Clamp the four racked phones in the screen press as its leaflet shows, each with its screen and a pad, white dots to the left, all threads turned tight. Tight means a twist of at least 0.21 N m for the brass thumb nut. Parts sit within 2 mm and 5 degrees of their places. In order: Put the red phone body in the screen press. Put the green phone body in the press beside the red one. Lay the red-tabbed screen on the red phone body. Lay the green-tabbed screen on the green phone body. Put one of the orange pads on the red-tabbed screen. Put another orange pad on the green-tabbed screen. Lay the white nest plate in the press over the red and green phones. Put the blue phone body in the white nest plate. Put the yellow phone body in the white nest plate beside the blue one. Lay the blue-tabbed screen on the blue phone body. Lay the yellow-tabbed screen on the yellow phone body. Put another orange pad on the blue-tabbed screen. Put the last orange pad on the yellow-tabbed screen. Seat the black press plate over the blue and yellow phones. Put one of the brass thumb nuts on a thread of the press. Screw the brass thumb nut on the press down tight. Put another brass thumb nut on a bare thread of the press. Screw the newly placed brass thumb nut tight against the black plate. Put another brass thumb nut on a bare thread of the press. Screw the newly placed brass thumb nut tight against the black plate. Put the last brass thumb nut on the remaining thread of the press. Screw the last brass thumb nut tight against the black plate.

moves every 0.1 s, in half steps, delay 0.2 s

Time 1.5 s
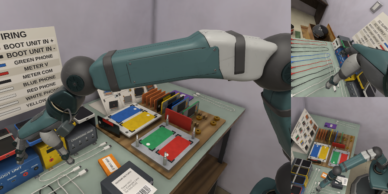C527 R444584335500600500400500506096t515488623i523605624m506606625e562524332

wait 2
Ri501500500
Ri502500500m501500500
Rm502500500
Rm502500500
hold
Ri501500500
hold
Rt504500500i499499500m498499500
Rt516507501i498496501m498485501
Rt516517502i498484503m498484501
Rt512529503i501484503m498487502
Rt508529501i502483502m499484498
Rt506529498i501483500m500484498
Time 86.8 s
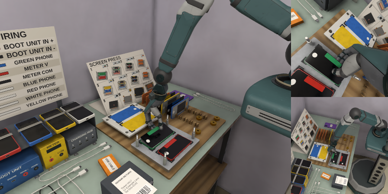C527 R517625423532586461437550559028t515525625i524568625m506568625e558487416

R494452506
R502438500500500500500
R504454498
R502482498
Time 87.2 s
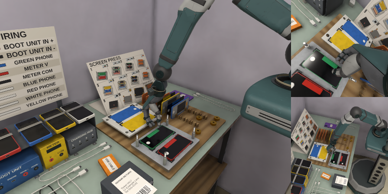C527 R515620425530587461436548560028t515525625i524568625m506568625e560483416

hold
hold
R500498536502502506500t500505500i500496500m501496500
R499496576507502512500
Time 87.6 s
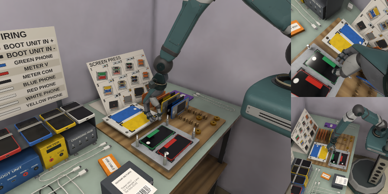C527 R515614425530587462436548560028t515525625i524568625m506568625e563479415

R495496607511502515500i500496500m500496500
R496498621513502515500t500503499i499499500m500499500
R497496627515502515500t501510497i499496499m500496499
R497496629517502515500t500503499i500499500m500499500
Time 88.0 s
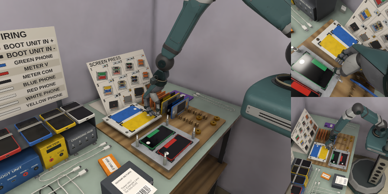C527 R514614438524591465434541563020t515530625i524565625m507565625e565480420

R497496631519500515500t500506498i500497499m500497499
R497496631521498513500t501509498i499495499m499496499
R497496631523498512500t500494502i500502501m500501501
R497496629523496510500t499492502i500502501
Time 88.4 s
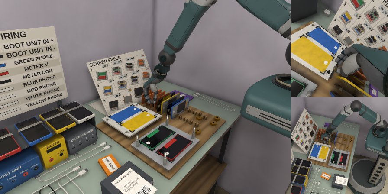C527 R512613464514596476431527567011t516536623i524562625m507562624e569483431

R497496627525496510500i501503501
R498498622525496508500
R499498604521496507500
R500498580516498505500
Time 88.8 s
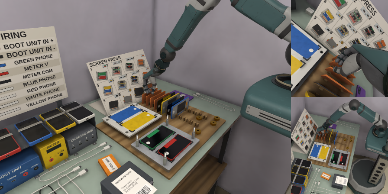C527 R511613490507599491428511569016t515532624i523563625m506563625e571489441

R499498544510498503500
R501500516
hold
hold
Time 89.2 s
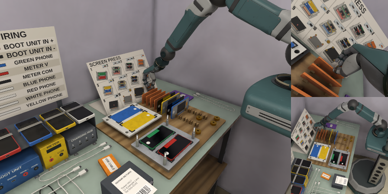C527 R510613507504600503427501568017t515531624i524563625m507563625e573494447

R504524500504500502500
R506546500506500506500
R504552500
R502538502
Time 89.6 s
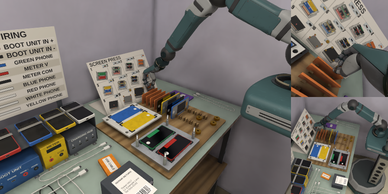C527 R510614508503600504426499568017t515531624i524563625m507563625e573495447

R500522500
hold
R500500500
hold
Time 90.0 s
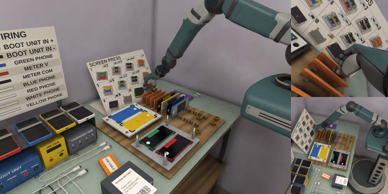C527 R511622508501600506426497568017t515531624i524563625m507563625e571500449

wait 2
Rt500504501i500495500m500495500
hold
Rt500505500i500495500m500494500
Rt500506500i500494500m500494500
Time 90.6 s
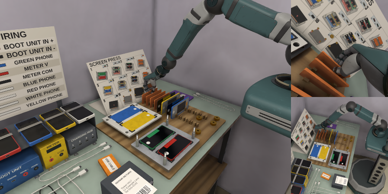C527 R511622508501600506426497568013t515532625i524561626m507561626e571501449

Rt500506500i500495500m500494500
Rt500505500i500494500m500494500
R500488500t500503499i499498499m500498499
R500468500t501508496i499497498m499497497
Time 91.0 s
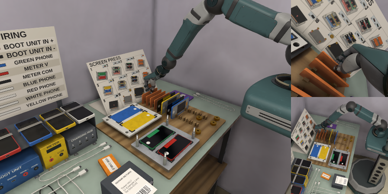C527 R511622508501600506426496568002t515537625i524555626m507554626e571501449

R500442500t501512495i498496498m499496497
R502418500i499496498
R501406490498500498500i499495498m500495498
R506408470492500497500
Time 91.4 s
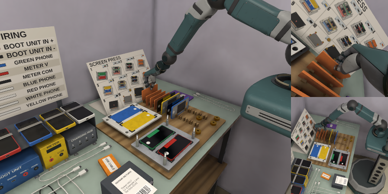C527 R511614508501600506426496568001t515539624i524554626m506554625e572496448

R508428443486502495500
R512456417481504493500
R515480399477504490500
R517492393475504488500
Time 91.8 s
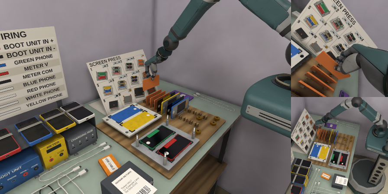C527 R512597500503600500427502568001t515539624i524554625m507554625e577482441

R515498391477502488500
R515500391477502488500
R514500389477502486500
R514500389479502483500
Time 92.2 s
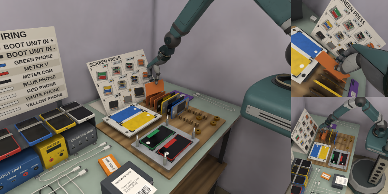C527 R516595477511598484429518568001t515539624i524554625m507554625e579474432

R514500387481500483500
R514500387481498481500
R514500387483498481500
R512500387485498481500
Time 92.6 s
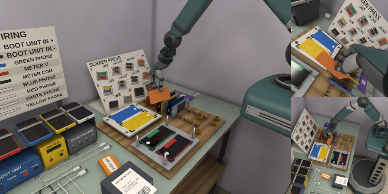C527 R520595454521593471433535565001t515539624i524554625m507554625e579469424

R514500385485496479500
R514500387486494477500
R514502387488494477500
R512506389491494479500
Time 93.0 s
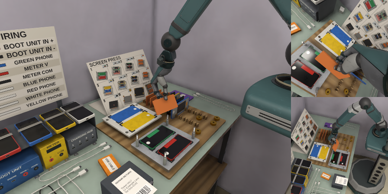C527 R524595431534586462437551559001t515539624i524554625m507554625e578466415

R511522403493492480500
R511544423495492482500
R507560451497496488500
R502566476
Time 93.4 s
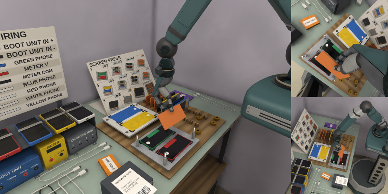C527 R528597410548578459443563552001t515539624i524554625m507554625e574467407

R501568492500500498500
R502566500
R500550502
R500524500
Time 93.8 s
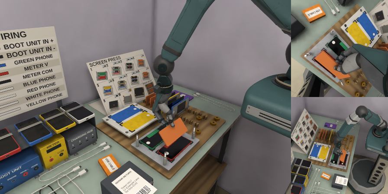C527 R528611405552575459445566551001t515539624i524554625m507554625e564475405

hold
hold
hold
R504514500500498498500m499494497
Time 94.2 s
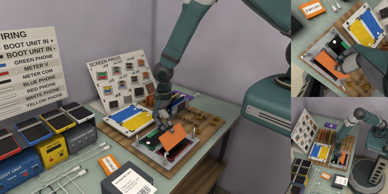C527 R528616405552575459445566551001t515539624i524554625m507554625e561479406

R510528497500498496500
R510528493
R508516493500500498500
R506506496
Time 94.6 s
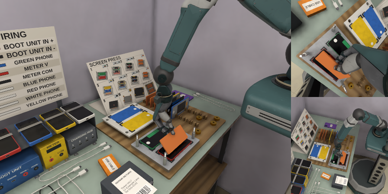C527 R530619405554574459446567550000t515539624i524554625m506554625e559481406

hold
hold
R500500500
Rt501507498i499497499m500496498
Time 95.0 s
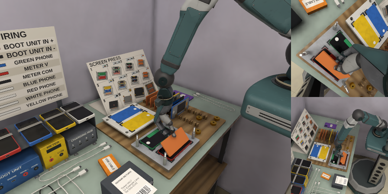C527 R530621404554574459446567550000t515539624i524554625m506554625e558483406

Rt500502499i500499499m500499499
Rt500499500i500501500m500501500
Rt500497500i500503500m500503500
Rt500495500i500505500m500505500
Rt500487500i500513500m500514500
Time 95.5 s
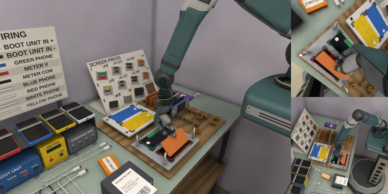C527 R530621404554574459446567550003t515537624i524555625m506555625e558483406

Rt500490500i500511500m500511500
hold
hold
hold
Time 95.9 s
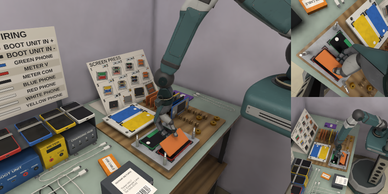C527 R530621404554574459446567550024t515527624i524566625m507567625e558483406

hold
R500504502502502506500
R500508502503504514500
R500510502503506516500
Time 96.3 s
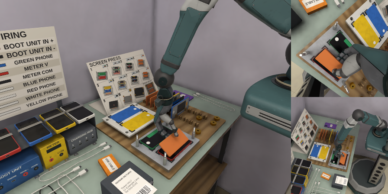C527 R530621404554574459446567551028t515525624i524568625m507569625e558483406

R500510504503506518500
R500510504503506518500
R500510504503506516500
R498508506503506514500
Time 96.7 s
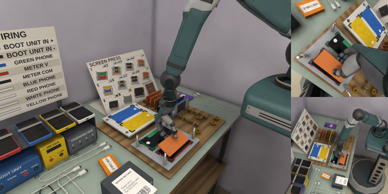C527 R530623404543581459440559554028t515525624i524568625m507568625e559482406

R495506508503504510500
R491504511500504504500
R487502513
R491500509500502500500
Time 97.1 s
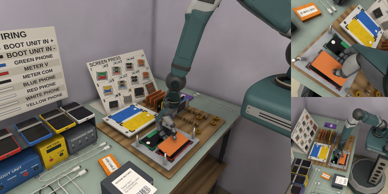C527 R529625406535585460438553557028t515525624i524568625m507568625e559482407

hold
R500500500
hold
hold
R504500496500498500500
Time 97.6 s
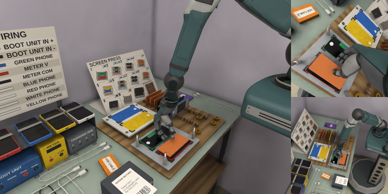C527 R527625407534585459438553558028t515525624i524568625m507568625e558482408

R507500489
R509500487
R509500489
R509500491
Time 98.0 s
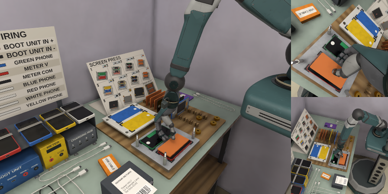C527 R528625406534585459438553558028t515525624i524568625m507568625e558482407

R509500491
R506500494
R502496498
R498484502
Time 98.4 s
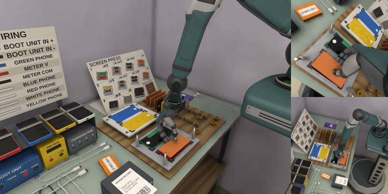C527 R530625404534585459438553558028t515525624i524568625m507568625e559482406

R496470504
R496456504
R498450502
R500464500
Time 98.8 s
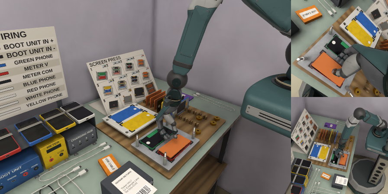C527 R529621404534585459438553558028t515525624i524568625m507568625e560479406

hold
hold
hold
hold
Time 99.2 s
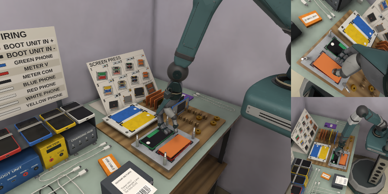C527 R529615404534585459438553558028t515525624i524568625m507568625e565474405

R495496538502502506500t500505500i500496500m500495500
R490494581505504514500
R488492615509506517500t500505500i500496500
R489490627511506517500i499499499m500498499
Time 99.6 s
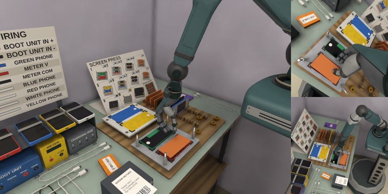C527 R528615409532586460437551559024t515527624i524566625m507566625e565474406

R487490633513506517500t501509498i499496499m500495498
R487490635515504517500t500502499i500499500m500498499
R485490637517502515500t501506498i500497500m500497499
R487490637519500515500t500496501i500501501m500502501
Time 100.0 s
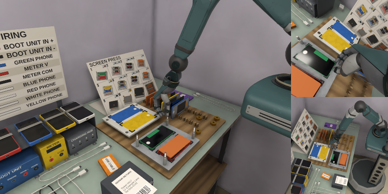C527 R525613435519592466434538565012t515534623i523562624m507561624e569474418

R487490637521498513500t500500501i500501500m500500501
R487490635523496512500t499495501m500502501
R487492635525496510500t500497501
R487492635525494510500i500500501
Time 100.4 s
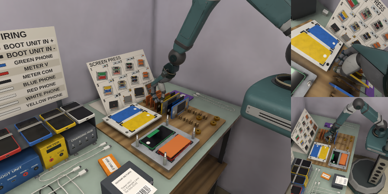C527 R521611463510597479431522569013t515534624i524563625m507561625e573477429

R487492633525494508500
R487494625524494506500
R491508597520496505500
R494522565514496503500
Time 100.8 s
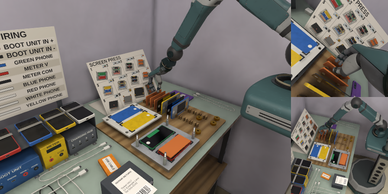C527 R517610491505600496428506569017t515531624i524563626m507562625e575483439

R498520532
hold
hold
hold
